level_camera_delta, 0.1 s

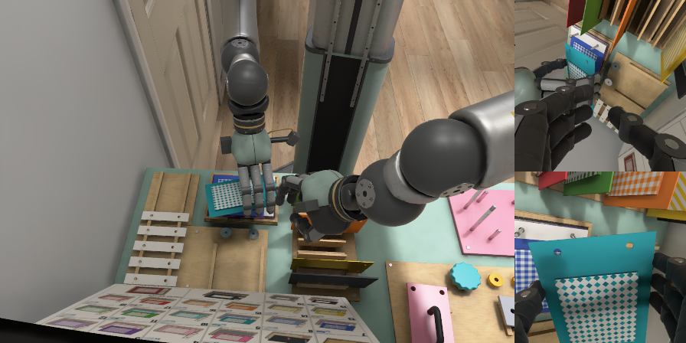R -19 671 423, 2 92 -38, 20 -38 -90, 106, tips 0 -65 145, 23 58 147, 0 59 147, -23 59 147. L 55 559 318, -39 84 39, 16 48 -86, 15, tips 0 17 144, 23 -15 146, 0 -15 147, -23 -15 146. Base. Camera 783, -1 82 58, 100 2 0

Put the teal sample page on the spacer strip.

R497521527524519498485t500508502i500495501m500495501r500495501 L537521536485514487501t500501500i500500500m500501500r500501500 B500500500
